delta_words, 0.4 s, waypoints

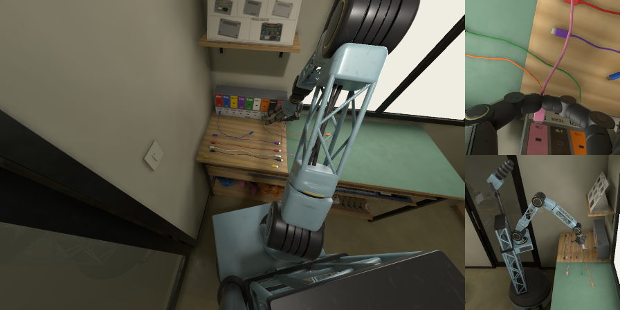R 345 695 767, 1 98 19, -100 2 -4, 0, tips 0 -13 158, 30 126 155, 0 7 160, -30 126 156. Base. Camera 1625, 0 82 58, 100 0 0

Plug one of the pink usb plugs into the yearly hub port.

R left 65 down 84 away 55 tipnear 2 cw 7t500508495i500500500m500487492 B500500500
